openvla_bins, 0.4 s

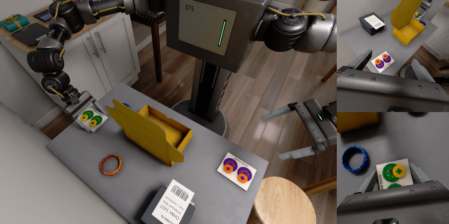R -314 36 748, 48 71 51, -53 70 -48, 87. L 294 65 481, -77 40 50, -4 -81 59, 110. Base. Camera 640, -2 -58 -82

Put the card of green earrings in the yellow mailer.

140 101 98 129 150 159 188 128 128 128 128 128 128 255 128 128 128
